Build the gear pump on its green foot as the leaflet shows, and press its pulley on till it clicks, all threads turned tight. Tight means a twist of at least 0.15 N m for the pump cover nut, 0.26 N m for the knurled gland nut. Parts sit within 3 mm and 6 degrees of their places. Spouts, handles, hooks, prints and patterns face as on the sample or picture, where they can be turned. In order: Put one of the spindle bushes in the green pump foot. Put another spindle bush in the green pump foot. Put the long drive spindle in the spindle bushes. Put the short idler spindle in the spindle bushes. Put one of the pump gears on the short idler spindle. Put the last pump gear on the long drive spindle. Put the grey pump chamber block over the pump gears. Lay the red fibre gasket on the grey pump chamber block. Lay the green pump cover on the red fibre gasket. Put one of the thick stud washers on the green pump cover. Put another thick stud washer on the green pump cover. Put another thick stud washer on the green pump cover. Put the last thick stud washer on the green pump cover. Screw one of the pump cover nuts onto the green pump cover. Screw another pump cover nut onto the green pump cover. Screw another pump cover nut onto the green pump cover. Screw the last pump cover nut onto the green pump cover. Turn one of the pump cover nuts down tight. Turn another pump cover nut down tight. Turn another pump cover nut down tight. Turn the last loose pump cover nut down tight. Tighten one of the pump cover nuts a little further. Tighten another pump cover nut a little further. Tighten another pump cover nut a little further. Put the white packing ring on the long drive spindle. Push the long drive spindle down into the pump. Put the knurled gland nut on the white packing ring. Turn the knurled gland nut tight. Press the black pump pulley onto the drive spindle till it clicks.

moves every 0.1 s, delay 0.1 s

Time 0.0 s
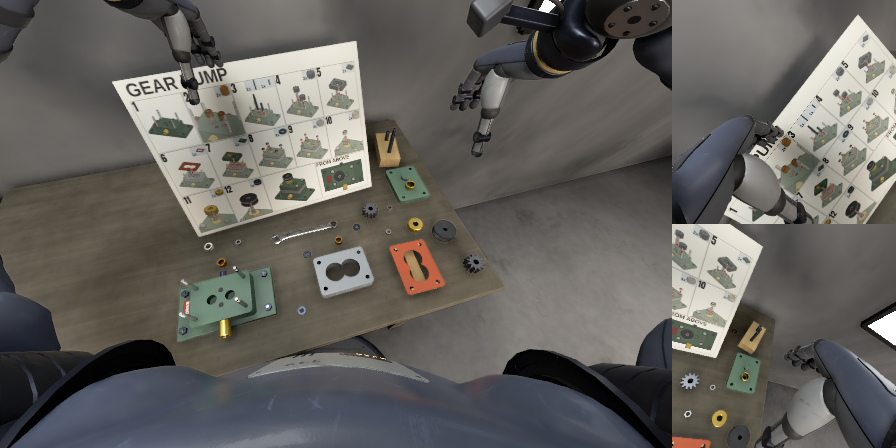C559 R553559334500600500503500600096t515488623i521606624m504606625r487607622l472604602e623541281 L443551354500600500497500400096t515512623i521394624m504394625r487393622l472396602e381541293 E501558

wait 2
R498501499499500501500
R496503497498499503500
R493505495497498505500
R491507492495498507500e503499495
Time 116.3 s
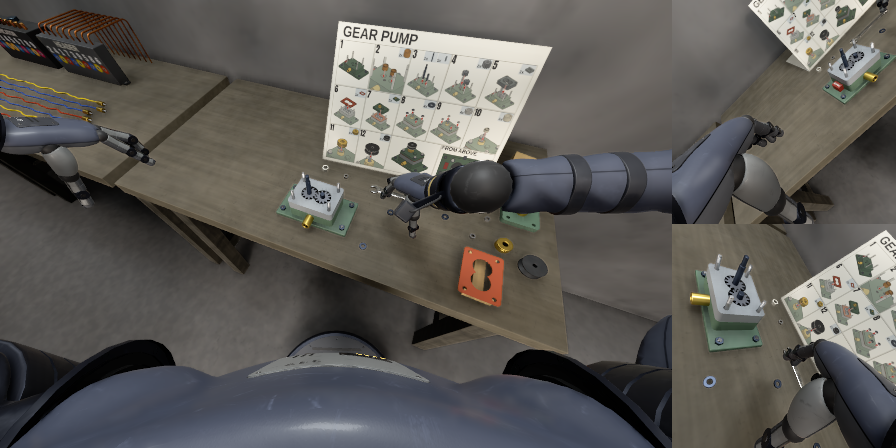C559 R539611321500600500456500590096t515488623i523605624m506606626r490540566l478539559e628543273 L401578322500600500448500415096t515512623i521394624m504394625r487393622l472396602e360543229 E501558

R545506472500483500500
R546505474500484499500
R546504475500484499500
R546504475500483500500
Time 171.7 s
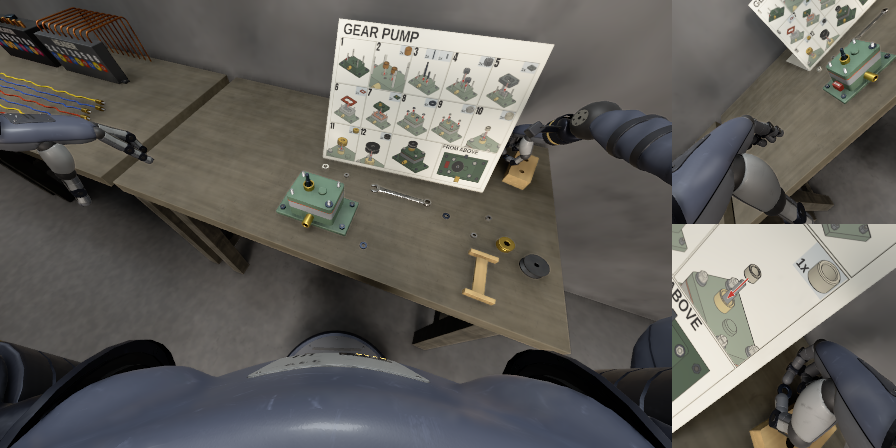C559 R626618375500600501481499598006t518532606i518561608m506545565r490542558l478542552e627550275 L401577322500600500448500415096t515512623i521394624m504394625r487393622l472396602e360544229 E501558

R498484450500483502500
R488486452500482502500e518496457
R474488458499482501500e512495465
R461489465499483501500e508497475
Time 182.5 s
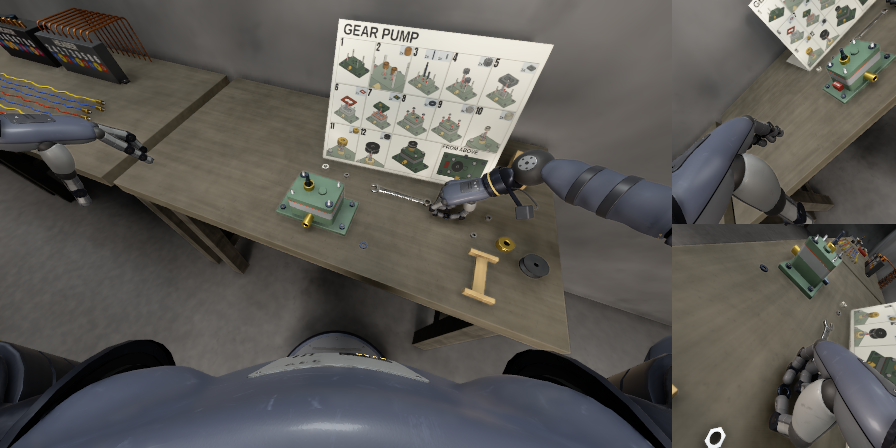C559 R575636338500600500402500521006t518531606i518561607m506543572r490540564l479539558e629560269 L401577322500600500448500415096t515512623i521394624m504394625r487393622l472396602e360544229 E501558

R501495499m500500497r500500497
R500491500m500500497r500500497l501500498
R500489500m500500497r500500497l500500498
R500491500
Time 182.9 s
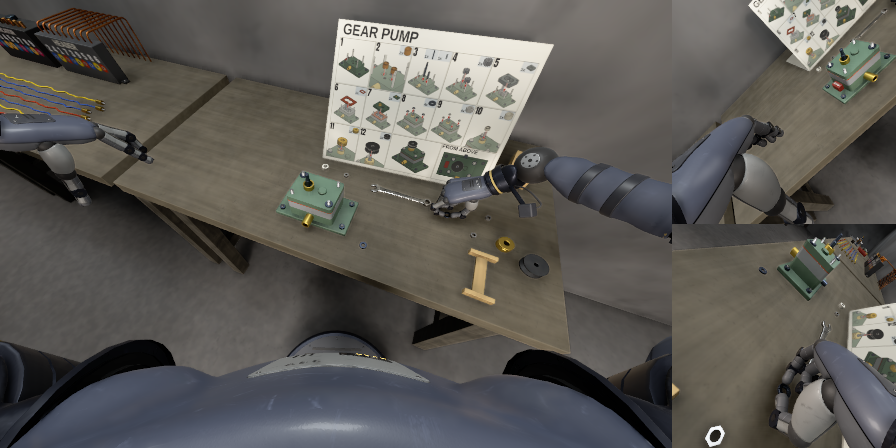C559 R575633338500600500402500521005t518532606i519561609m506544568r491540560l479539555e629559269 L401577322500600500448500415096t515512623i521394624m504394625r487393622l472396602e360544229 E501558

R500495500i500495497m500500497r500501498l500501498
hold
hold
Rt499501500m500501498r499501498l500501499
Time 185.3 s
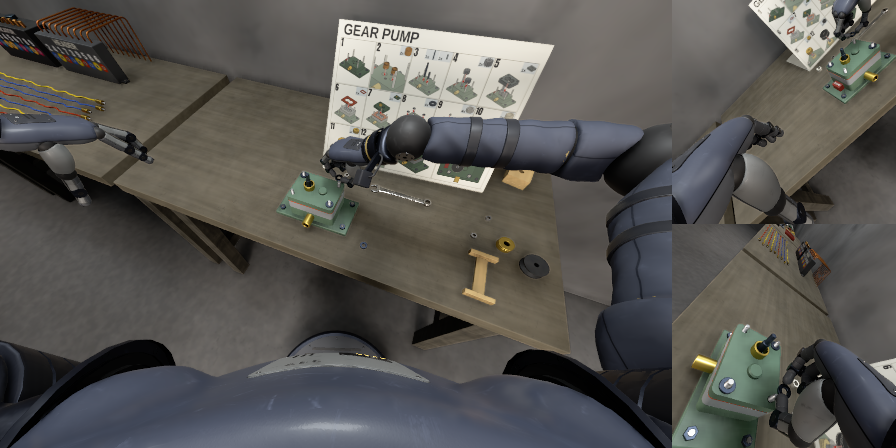C559 R500609348488599511421484559006t518532607i518561608m506545564r490541558l478541552e601553303 L401577322500600500448500415096t515512623i521394624m504394625r487393622l472396602e360544229 E501558

R501502499
hold
hold
R500502500497500500500
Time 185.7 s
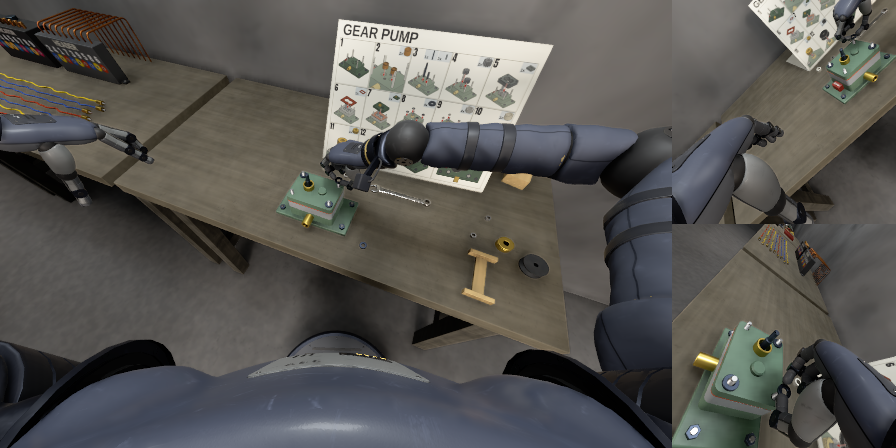C559 R500610348488599512421484559006t518532607i518561608m506545564r490541558l478541552e601553303 L401577322500600500448500415096t515512623i521394624m504394625r487393622l472396602e360544229 E501558

R500503501494500500500
R500503501495500500500
R500504500
R501504500
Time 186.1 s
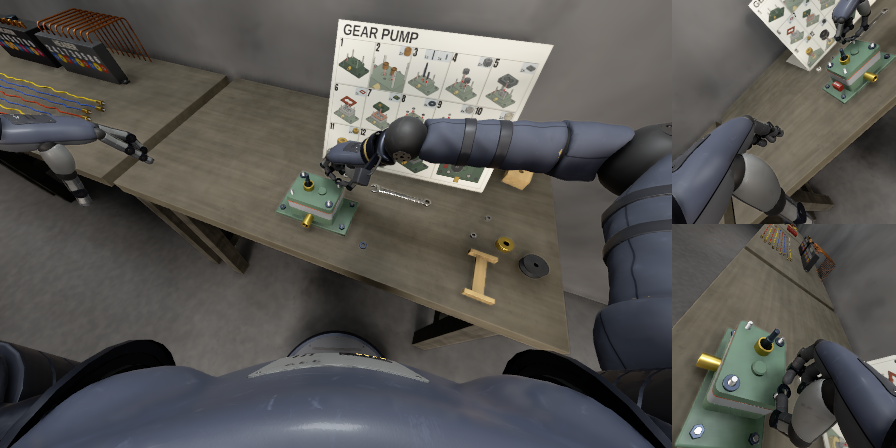C559 R500611348488599505421487560006t518532607i518561608m506545564r490541558l478541552e600553304 L401577322500600500448500415096t515512623i521394624m504394625r487393622l472396602e360544229 E501558

R501504500
R501505500
R500507500
R500506500
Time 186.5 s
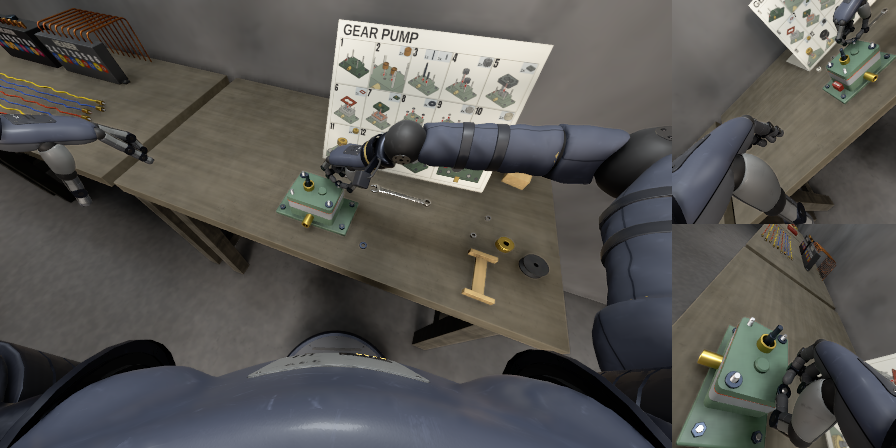C559 R500614348488599505421487560006t518532607i518561608m506545564r490541558l478541552e600554304 L401577322500600500448500415096t515512623i521394624m504394625r487393622l472396602e360544229 E501558

R500503500
R500501499
hold
R500500500
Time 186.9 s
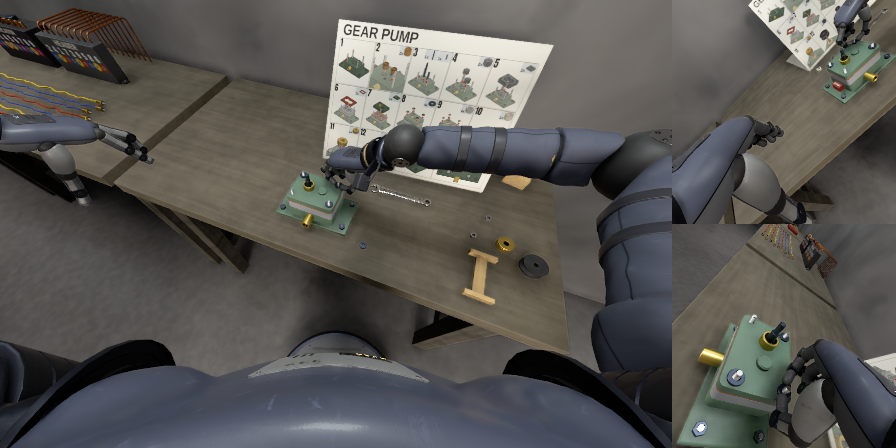C559 R500615348488599506421487560006t518532607i518561608m506545564r490541558l478541552e600555304 L401577322500600500448500415096t515512623i521394624m504394625r487393622l472396602e360544229 E501558

hold
Rt499501499i501496498r500501500
Ri500499499r500501500
R500499499t500499500i500501500r500499500
Rt501498500i500502500r500499500
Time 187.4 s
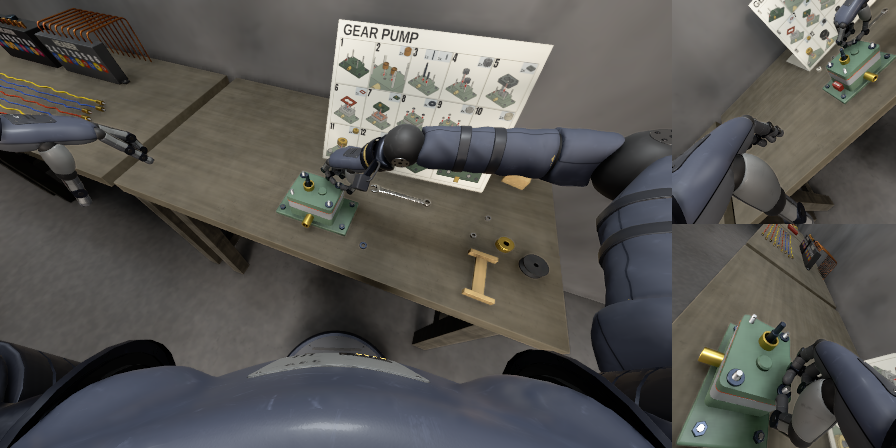C559 R500614348488599505421487560006t517532606i518561608m506545564r490542558l478541552e600555304 L401577322500600500448500415096t515512623i521394624m504394625r487393622l472396602e360544229 E501558

R500499500t500496501i499503500
Rt500494500i499507500m500499503r500500502l500499502
R500498500m500500506r500499504l500498503
R500493500500500499500m500500506l501498503
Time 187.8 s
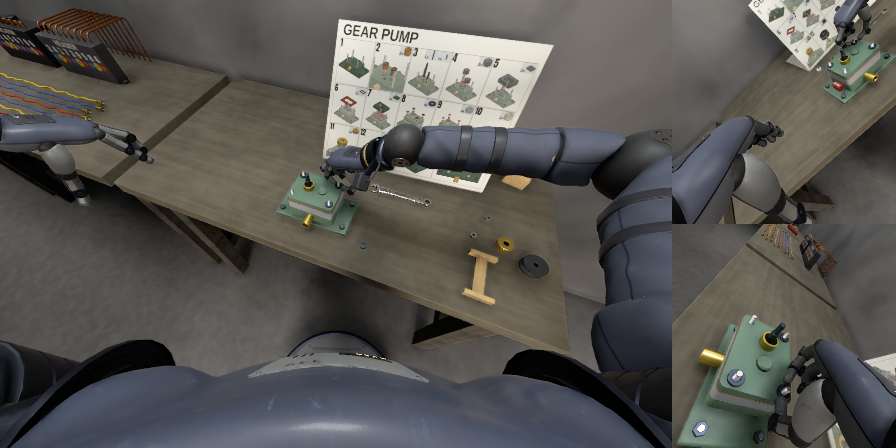C559 R500614348488599505421487560015t518526607i517568608m506544567r490541560l478540554e600555304 L401577322500600500448500415096t515512623i521394624m504394625r487393622l472396602e360544229 E501558

R501489499t499500500m500500506r500498503l501498503
R505487494499496499500m500499504r500500502
R512489488499491498500m500500503r500500502l500500502
R521495477499488497500r500500502
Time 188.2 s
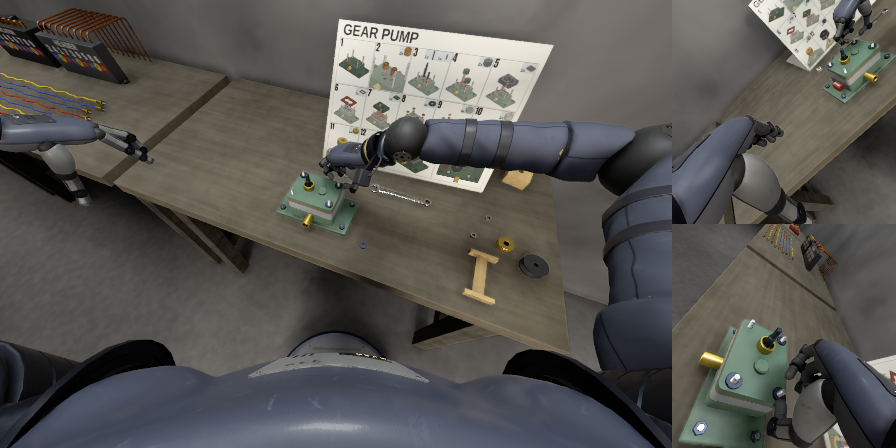C559 R503609345490599504417489555016t517525607i517569608m506543573r490540563l479538557e602551302 L401577322500600500448500415096t515512623i521394624m504394625r487393622l472396602e360544229 E501558

R526502467499486497500r500500502e524493482
R524509462499485497500l500500501e522496482
R518514461499486497500r500501501
R513520460499488497500r500501501l500501501
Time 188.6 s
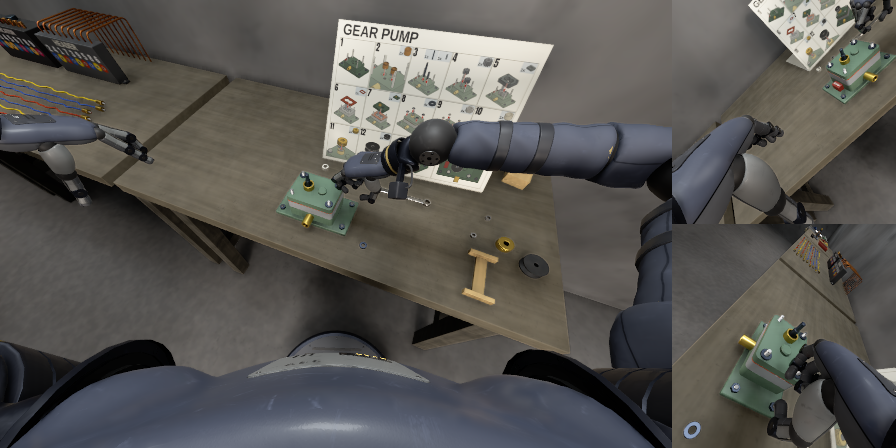C559 R511611332494600502408493538016t517526607i517569608m506544574r490540565l478538559e611549295 L401577322500600500448500415096t515512623i521394624m504394625r487393622l472396602e360544229 E501558

R510525461499489496500
R507529470499491497500
R505532481499492497500
R502528491499495498500
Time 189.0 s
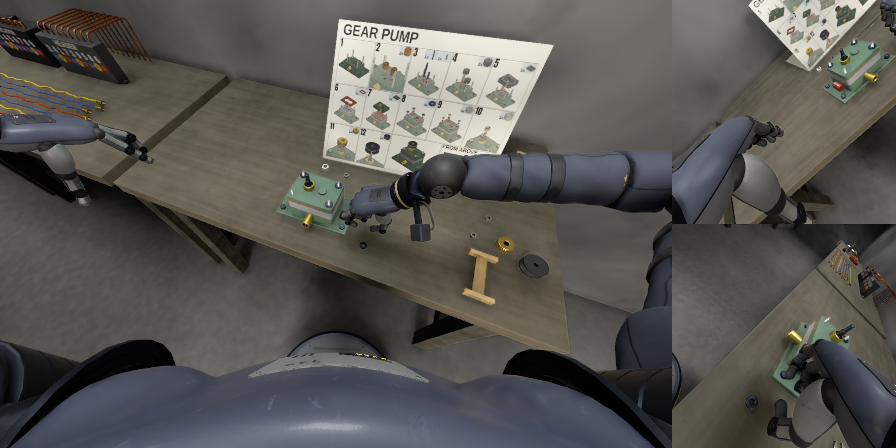C559 R516623317498600500403498524016t517526607i517569608m506544574r490540566l478539559e614555292 L401577322500600500448500415096t515512623i521394624m504394625r487393622l472396602e360544229 E501558

R500521497500498498500e496506504
R500511499
R500503500
hold
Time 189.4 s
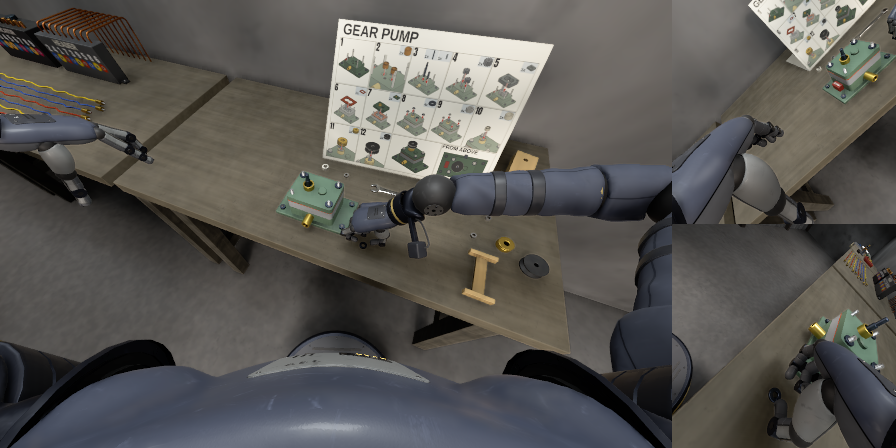C559 R516630316500600500402500521016t517526607i517569608m506544574r490540566l478539559e613556293 L401577322500600500448500415096t515512623i521394624m504394625r487393622l472396602e360544229 E501558

hold
R500504501
R500508501
R500511500
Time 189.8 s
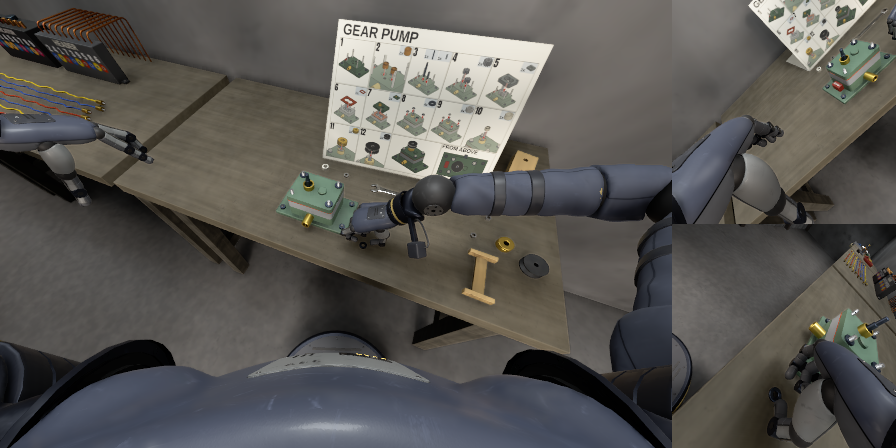C559 R516632316500600500402500521016t517526607i517569608m506544574r490540566l478539559e612557293 L401577322500600500448500415096t515512623i521394624m504394625r487393622l472396602e360544229 E501558

R500511499
R500510500
R500508500
hold
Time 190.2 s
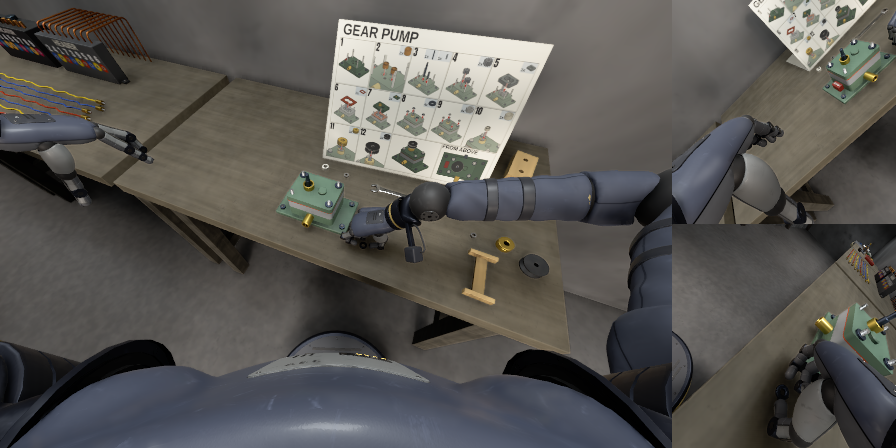C559 R516636316500600500402500521016t517526607i517569608m506544574r490540566l478539559e612560293 L401577322500600500448500415096t515512623i521394624m504394625r487393622l472396602e360544229 E501558

R500502500
hold
hold
Rt501504500i501496501
Rt501505500
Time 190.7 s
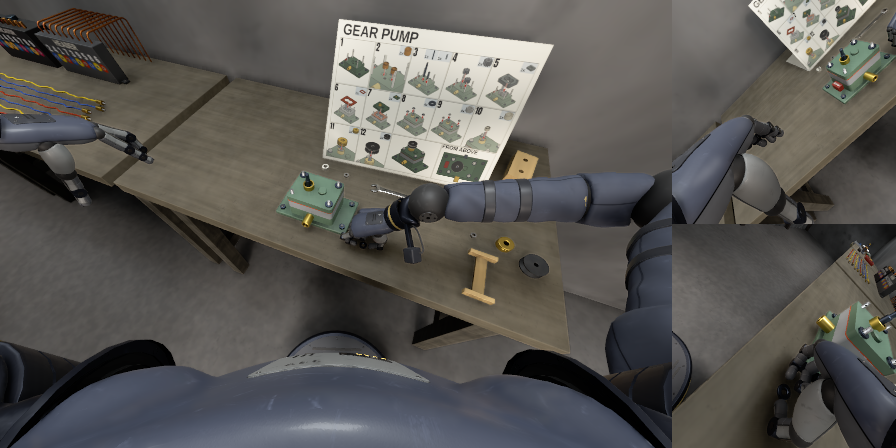C559 R516636316500600500402500521013t517527607i518566608m506544574r490540566l478539559e612560293 L401577322500600500448500415096t515512623i521394624m504394625r487393622l472396602e360544229 E501558

Ri500495501
Ri500495500
Ri500495500
Rt500502500i501495500
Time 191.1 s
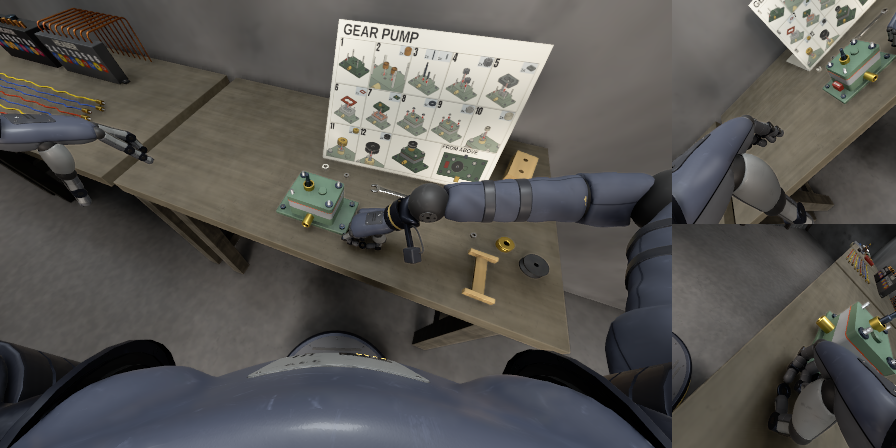C559 R516636316500600500402500521007t518531607i518561607m506544574r490540566l478539559e612560293 L401577322500600500448500415096t515512623i521394624m504394625r487393622l472396602e360544229 E501558

Rt500501500i500500501
Rt500501499i500499499r500500499
R501501499t500502498i500497498m500500497r500500497l501500497
R501497499
R501493499t500503499i501495499m500500497r500500497
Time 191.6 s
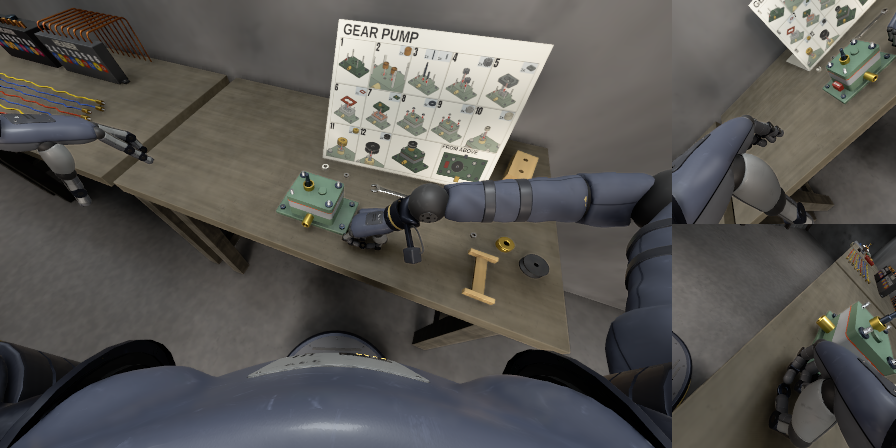C559 R516636316500600500402500521006t518531606i518561607m507544572r490540563l479539557e612560293 L401577322500600500448500415096t515512623i521394624m504394625r487393622l472396602e360544229 E501558

R500490500m500500497r500500497l500500498
R500489500m500500497l500500498
R500493500m500500497r500500497l500500498
Rm500500497l500501498
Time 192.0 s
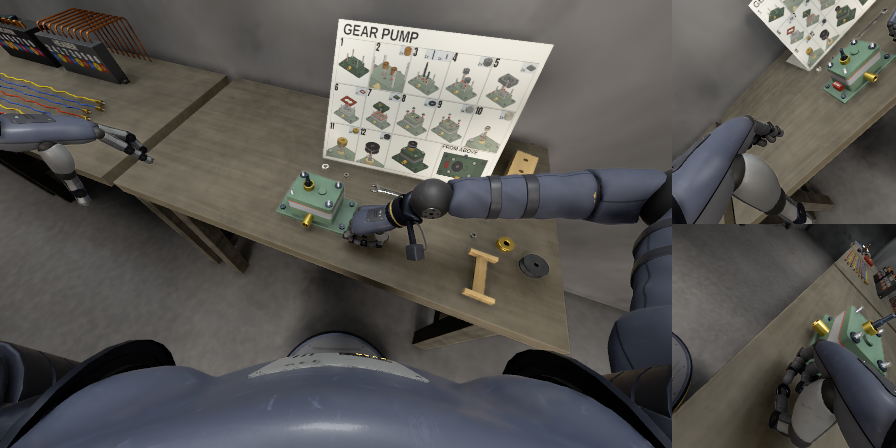C559 R516632316500600500402500521006t518531607i518560608m507544567r490540560l479540554e613558293 L401577322500600500448500415096t515512623i521394624m504394625r487393622l472396602e360544229 E501558

hold
Rm500500497r500501498l500501498
R500498500
R499489501
R497478502499502500500r499501499
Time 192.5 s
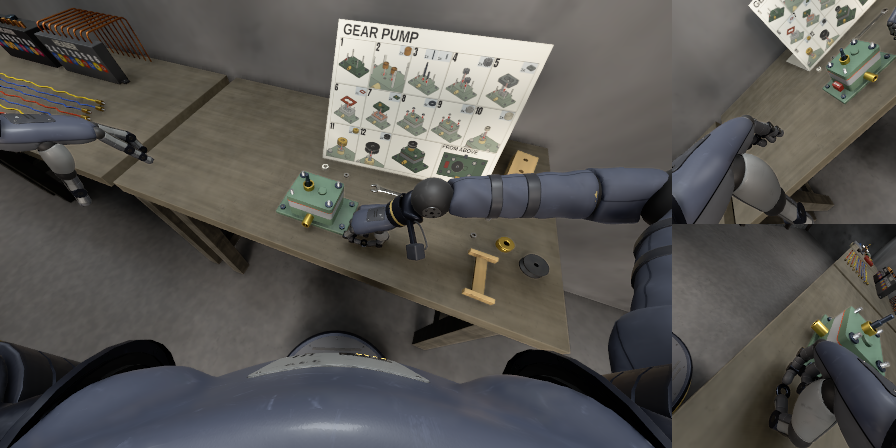C559 R516631316500600500402500521006t518531607i518560608m507544564r490541558l478541552e613557293 L401577322500600500448500415096t515512623i521394624m504394625r487393622l472396602e360544229 E501558

R492468506498505500500
R485463511498508500500e492482510
R476463515499511500500e483480517
R469466519499513500500
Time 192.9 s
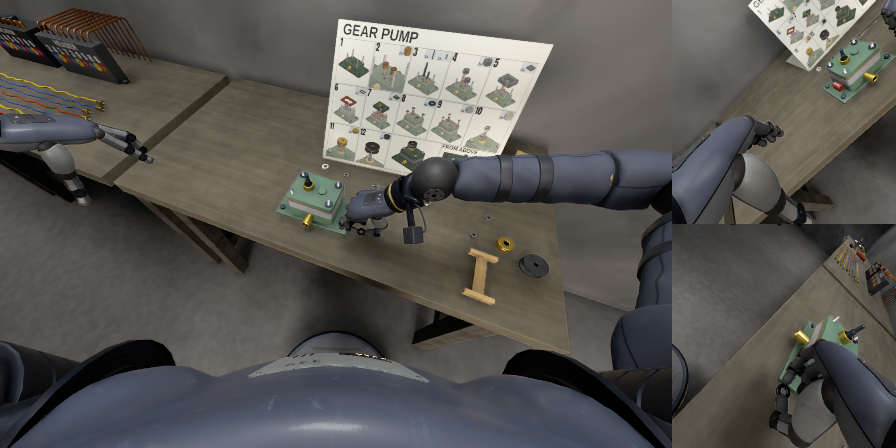C559 R511617319500600498405501530006t518531607i518560608m507544564r490542557l478541552e609550297 L401577322500600500448500415096t515512623i521394624m504394625r487393622l472396602e360544229 E501558

R464469519498512500500
R461473518498509501500
R459479519499504501500
R458485522499499500500
